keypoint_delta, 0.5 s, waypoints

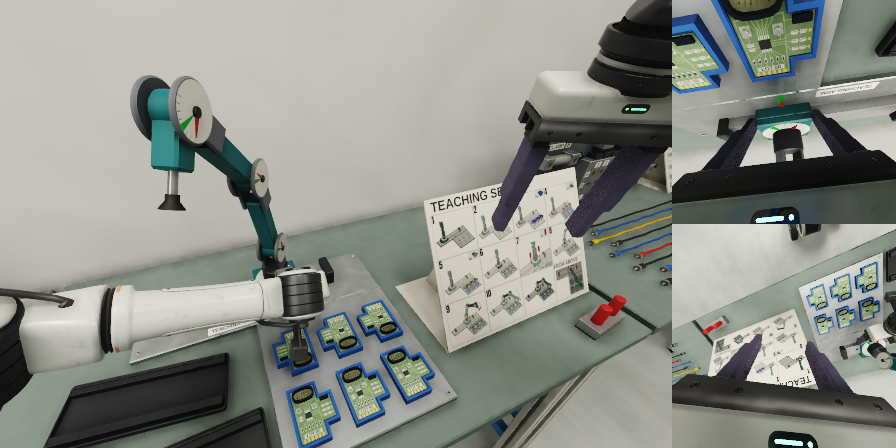R 251 196 301, 3 98 20, -99 0 15, 78. L -119 476 444, -27 70 66, -93 -1 -37, 100. Base. Head -15 34. Camera 526, 0 55 83, 100 0 0

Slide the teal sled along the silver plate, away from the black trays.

R500500500 L499501499474498491526498512
